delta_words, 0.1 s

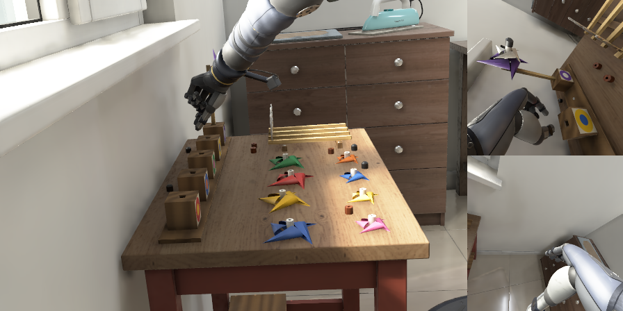R 340 4 1641, 0 100 0, -76 0 65, 96, tips 15 -12 123, 21 106 124, 4 106 125, -13 107 122, -28 104 102. L -106 300 1293, -53 85 0, 16 10 -98, 9, tips 15 -29 125, 15 -64 125, 6 -43 75, -10 -41 66, -22 -39 59. Base. Camera 393, -2 29 96, 100 8 0

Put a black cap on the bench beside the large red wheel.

R right 0 L left 13 down 16 away 26 tipaway 0 open 1t500500500i500500500m500500500r500500500l500500500 B500500500
